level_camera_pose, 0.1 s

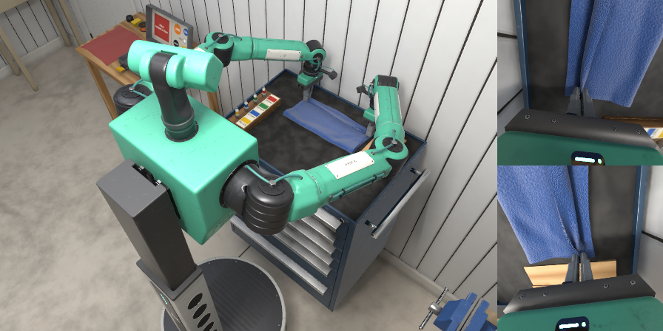R 377 1190 1062, -10 99 -11, 68 15 72, 4. L 159 1190 1267, -10 99 -10, -67 -14 -72, 4. Base. Camera 2175, -5 79 61, 100 7 0
R594798515490599489568515572004 L540797567490599490433486428004 B500500500

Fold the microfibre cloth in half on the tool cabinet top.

R594798516490599489568515572024 L540797567490599490433486428024
